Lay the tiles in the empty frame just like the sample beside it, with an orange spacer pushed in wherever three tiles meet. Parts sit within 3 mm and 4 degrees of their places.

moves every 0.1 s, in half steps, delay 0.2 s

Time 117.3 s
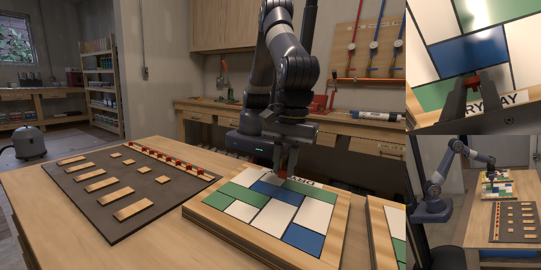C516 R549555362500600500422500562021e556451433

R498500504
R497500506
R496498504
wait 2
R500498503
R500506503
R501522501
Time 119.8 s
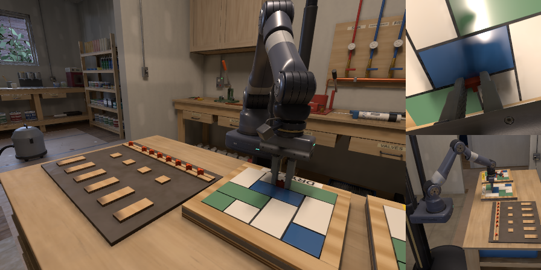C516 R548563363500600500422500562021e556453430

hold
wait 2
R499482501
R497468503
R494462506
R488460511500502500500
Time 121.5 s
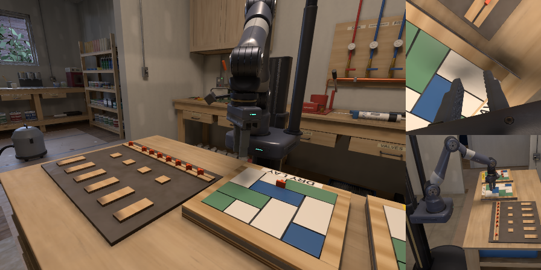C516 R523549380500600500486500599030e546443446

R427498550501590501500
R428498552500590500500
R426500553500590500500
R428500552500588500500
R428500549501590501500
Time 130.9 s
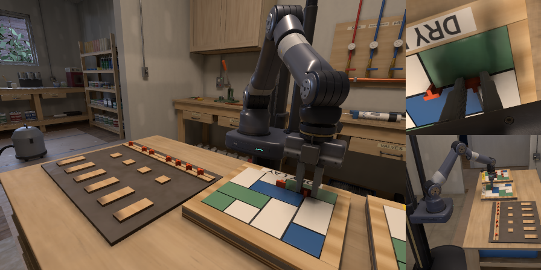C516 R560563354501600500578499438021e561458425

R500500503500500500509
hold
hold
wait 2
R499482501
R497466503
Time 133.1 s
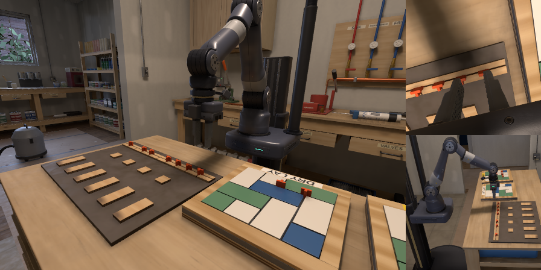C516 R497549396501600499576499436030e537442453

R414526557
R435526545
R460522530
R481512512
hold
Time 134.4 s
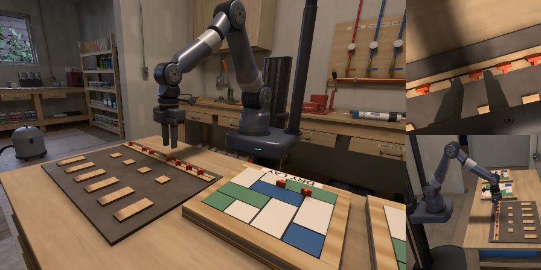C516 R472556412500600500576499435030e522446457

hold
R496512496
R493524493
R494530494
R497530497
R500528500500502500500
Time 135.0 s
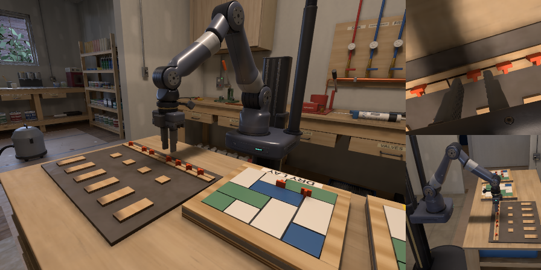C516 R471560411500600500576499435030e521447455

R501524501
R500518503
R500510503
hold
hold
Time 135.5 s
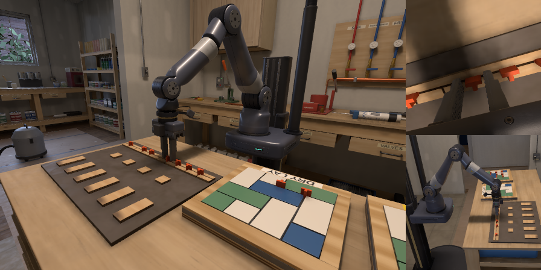C516 R471567411501600500575499434030e518451452

R500498500499500501470
hold
hold
hold
hold
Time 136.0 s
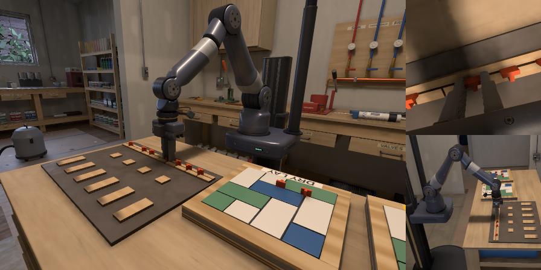C516 R471567410500600499575500434022e518451452

hold
R501496501
R501492501
R501488501
R501480501
R503462497
R512444489500504500500
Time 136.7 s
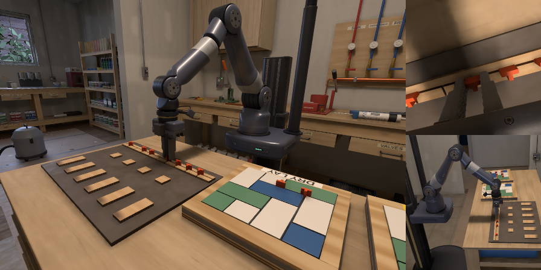C516 R471566410500600499575500434021e518450453

R529434467501514499500
R550434445501528499500
R566452424500544500500
R574476416499554499500
R579490409499560499500
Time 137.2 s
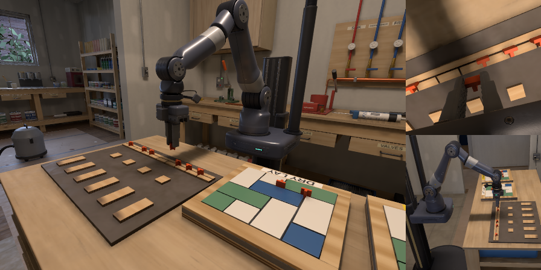C516 R477551403500600500567500426021e526445454

R576496409500562500500
R576498411500562500500
R577500410497564500500
R576500411497562500500
R576500409499562499500
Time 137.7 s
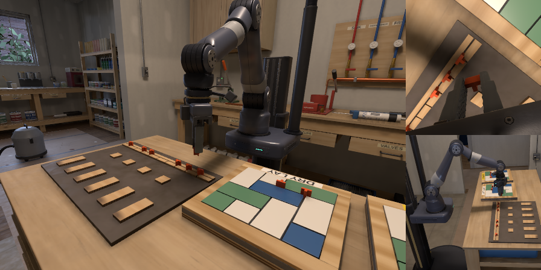C516 R498548378500600500517500402021e535448443

R577506407499562499500
R574512413499560501500
R570518420499556501500
R560524432499548499500
R542526452499532499500
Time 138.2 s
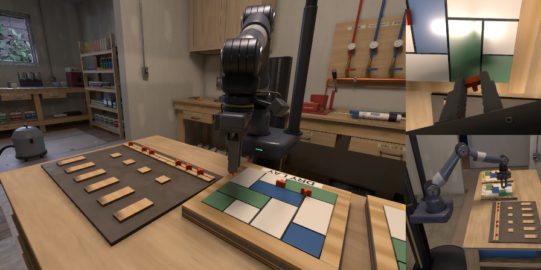C516 R520550352500600500460500408021e543459427

R526522470499516499500
R510510488
R503500497
R500498503499500501500
hold
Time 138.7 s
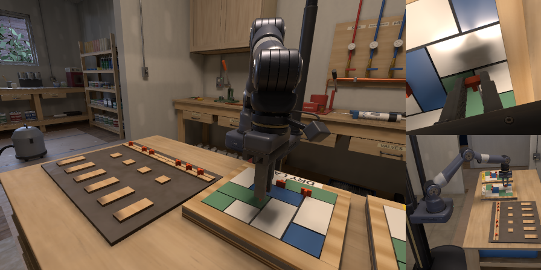C516 R530556340500600500438500422021e547469418

hold
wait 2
R498496504
R497496506
hold
hold
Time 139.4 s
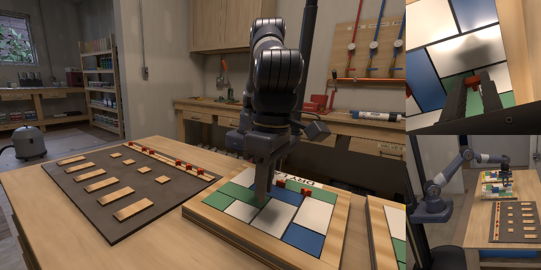C516 R530555340500600500438500422021e547468418

hold
R500514503
R500530503
R500528503
R500514503
R500510503
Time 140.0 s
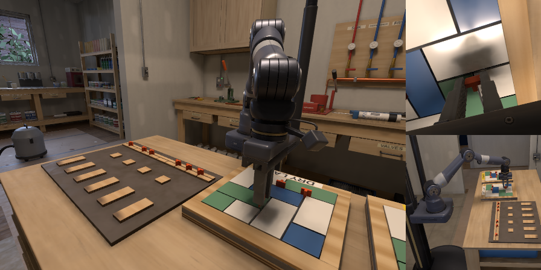C516 R530560340500600500438500422021e547469418

R500508503
hold
R500504503
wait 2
R500498503
R500494503
R501494501
hold
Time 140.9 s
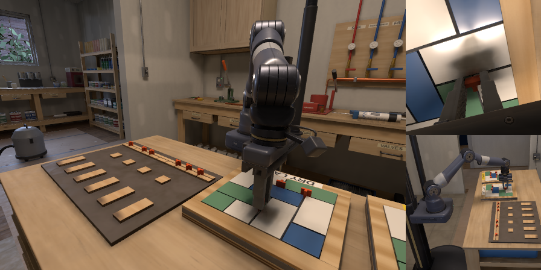C516 R530561340500600500438500422021e547470417

R500502503
R500506503
hold
hold
hold
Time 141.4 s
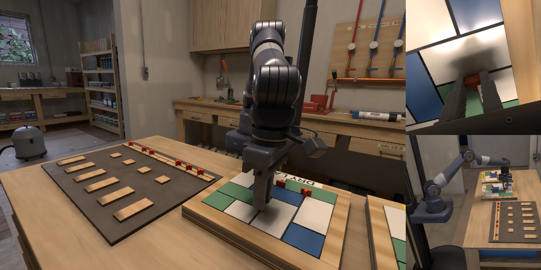C516 R530562340500600500438500422021e547471417

R498500504
R498502504
R500504503
R500504503
hold
hold
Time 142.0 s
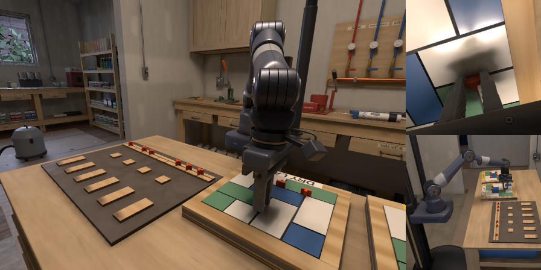C516 R530563340500600500438500422021e547471417

R500500503500500500510
R500500503500500500509
hold
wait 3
R500482503
R497466506
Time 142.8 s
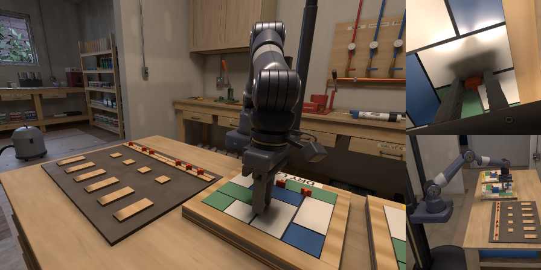C516 R530563340500600500438500422030e547471417

R490452515
R479444528500498500500
R456450553500490500500
R433462578500478500500
R420478596500466500500
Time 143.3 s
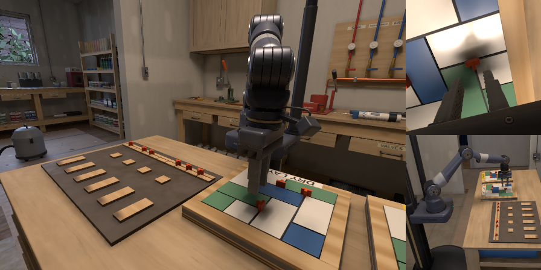C516 R527553344500600500439499421030e546466421

R418490597500454500500
R417496598500446500500
R418498597500444500500
R417498598501444501500
R418498597501444501500
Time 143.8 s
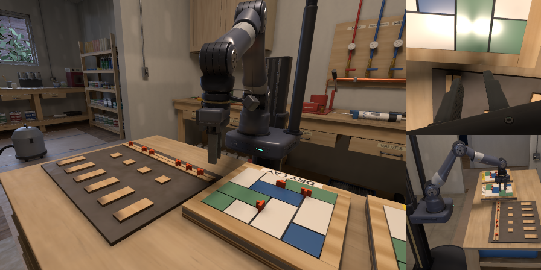C516 R505549369500600499475499403030e538452436

R417498598501444501500
R418498600501444499500
R418500597500442500500
R417502598501442501500
R417506598501444501500
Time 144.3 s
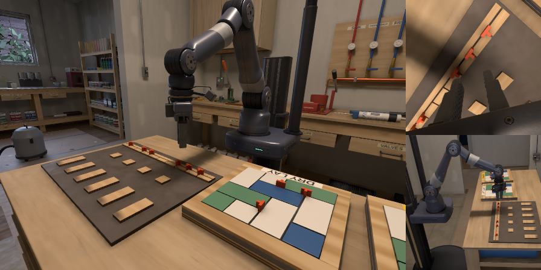C516 R482549396501600499527499404030e529446450

R421512594501446501500
R426520587501452501500
R433526578500460500500
R452526557500476500500
R469520537501488501500
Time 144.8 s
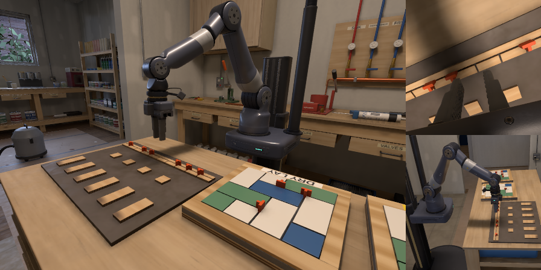C516 R460553421501600499569499428030e519446461

R485510519
hold
hold
hold
hold
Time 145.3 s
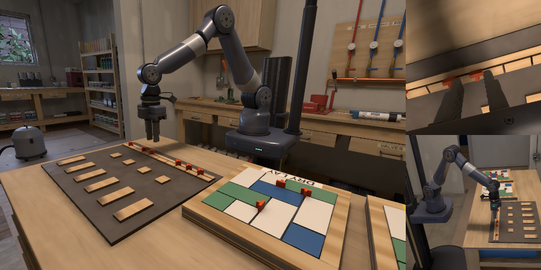C516 R454556428500600499575499434030e513448463

R503500500
R504500499
hold
hold
hold
R496510496
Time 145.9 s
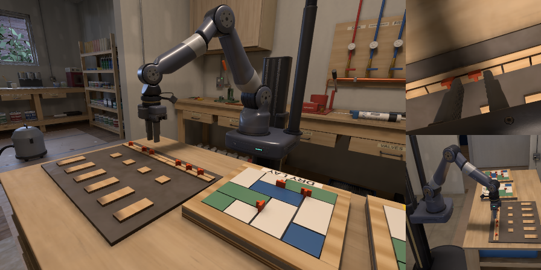C516 R454556428500600500575499434030e514448463

R493522493
R494530494
R497532497
R499530499
R500526500
R501516501
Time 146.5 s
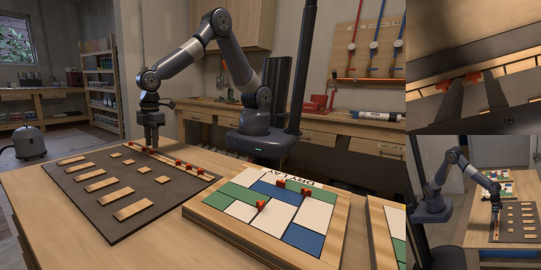C516 R453563426500600500575499434030e510452461

R501508501
R501502501
hold
R501498501500500500470
hold
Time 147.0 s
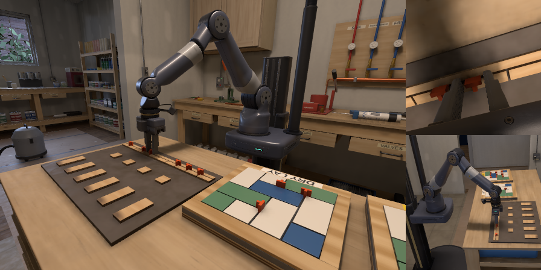C516 R453567426500600500575499434030e509454460

hold
hold
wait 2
R501496501
R501492501
R501488501
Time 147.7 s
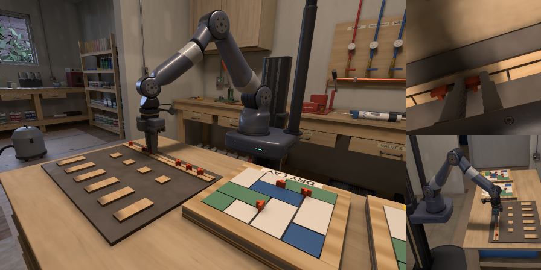C516 R453567426500600500575499434021e509454460

R500482500
R504460496
R514438486
R538430461
R558436434
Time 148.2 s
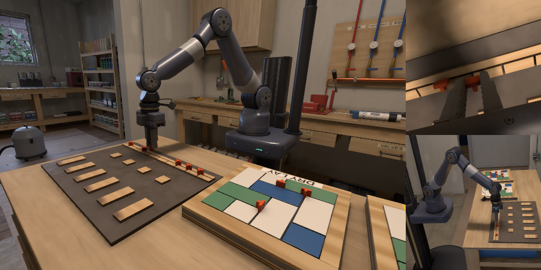C516 R454560425500600500575499434021e511451461

R574454416500498500500
R583478407
R586492402499498499500
R585498400499498499500
R583500405
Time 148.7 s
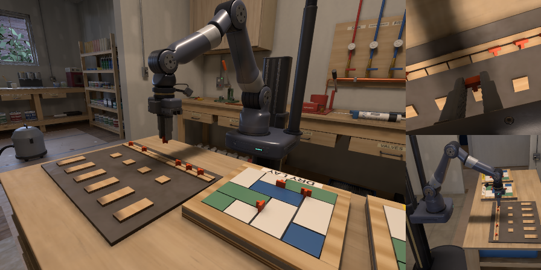C516 R472548404500600500576500435021e523446456

R586500402499498499500
R586498402
R585500403
R585504403499498501500
R583510405
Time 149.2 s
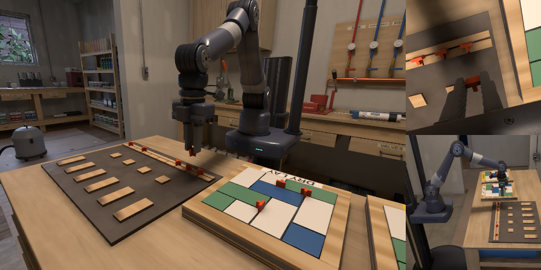C516 R495548377501600500577500436021e532449443

R579518411499498499500
R567526422
R550528442
R533522463
R516510485
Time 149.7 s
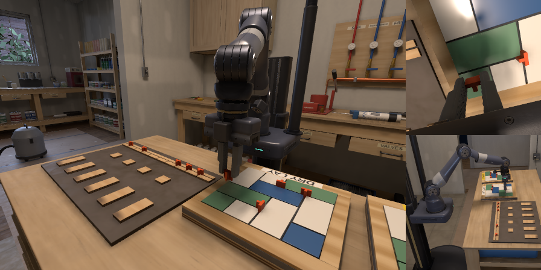C516 R516553352500600500578500437021e540459428

hold
hold
hold
hold
R497498506
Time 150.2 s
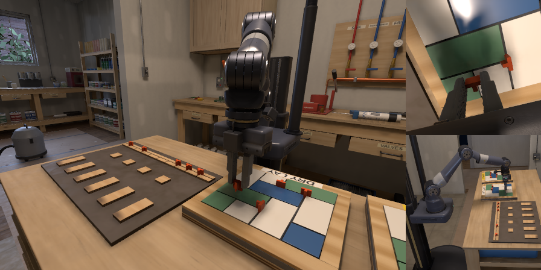C516 R519555349501600499578499437021e542463424

hold
hold
hold
R500514503500498500500
R500528503
R500526503
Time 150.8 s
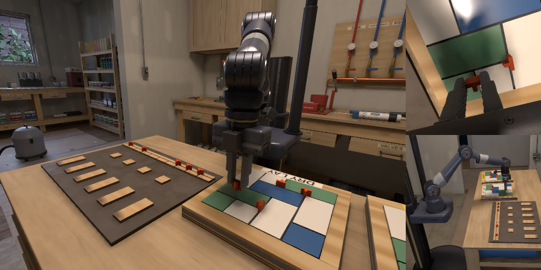C516 R519556349501600499578499437021e542463424

R500516503
R500510503
R500506503
hold
hold
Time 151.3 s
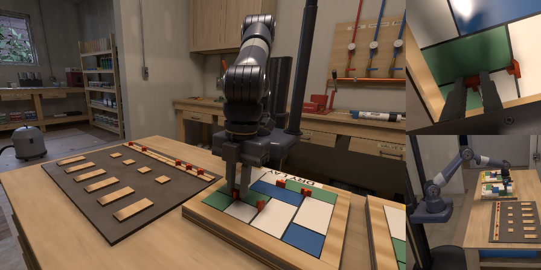C516 R519561349501600500578499438021e541465422

R500498503
R500494503
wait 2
R499502501
R499506501
R500504503
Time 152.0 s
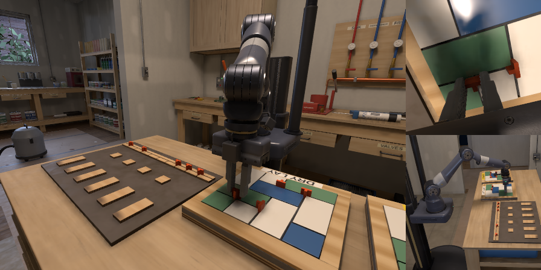C516 R519561349501600500578499438021e541465422

hold
hold
R500498503
R500494503
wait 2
R499502501
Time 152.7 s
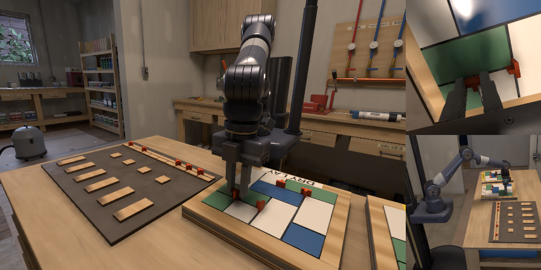C516 R519561349501600500578499438021e541465422

R499506501
R500504503
hold
hold
hold
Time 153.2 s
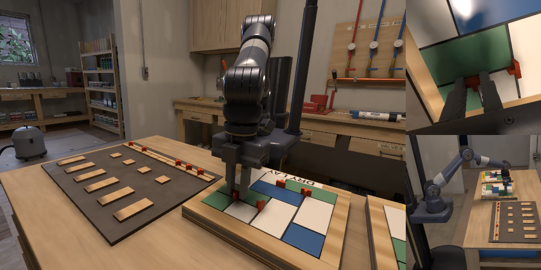C516 R519562349501600500578499438021e541465422

R500500503
R500502503
R500504503
R500504503
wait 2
R500500503500500500510
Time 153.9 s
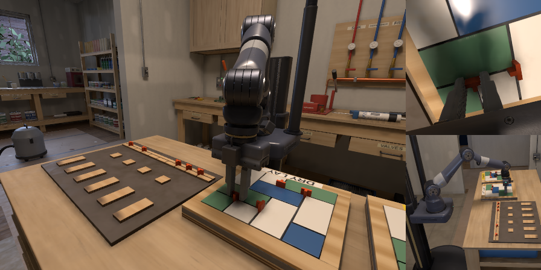C516 R519563349501600500578499438021e541466422

R500500503500500500509
hold
hold
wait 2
R500484503
R498468504
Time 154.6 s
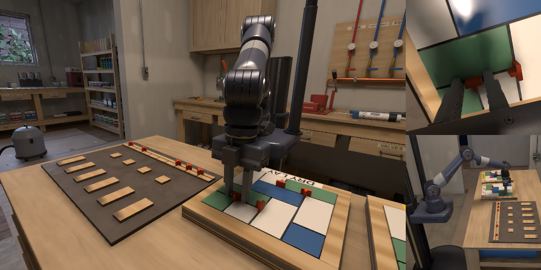C516 R519563349501600500578499438030e541466422

R491452514
R479444528
R458450554
R437464576
R424478591500502500500
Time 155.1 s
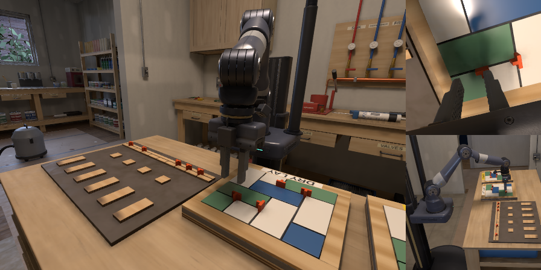C516 R516553353501600499578499438030e541461426

R421488597
R418496600
R420498596
R420498596500502500500
R420498596
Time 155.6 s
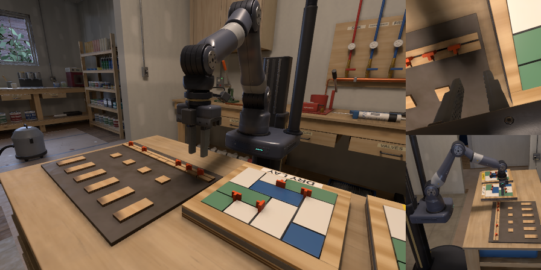C516 R494549378501600499578499437030e533450441

R418500597501502501500
R418500597
R420500598
R420500598
R420506596500502500500
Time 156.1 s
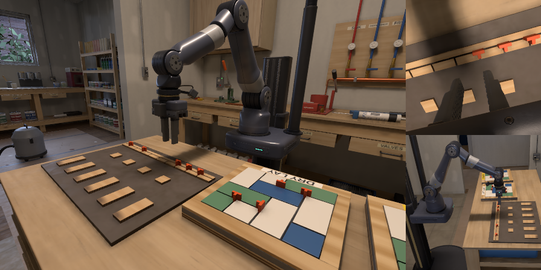C516 R472549404501600499577499436030e525446454

R423512590
R427522589501502501500
R437526576
R455524554
R471520536
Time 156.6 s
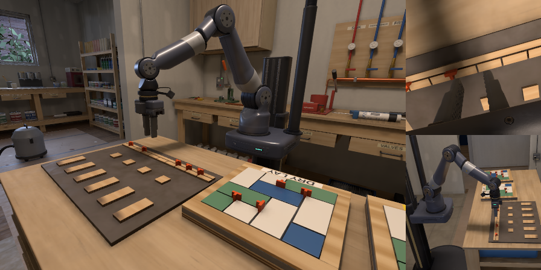C516 R451553429501600499576499435030e514448464

R487512518
hold
hold
hold
hold
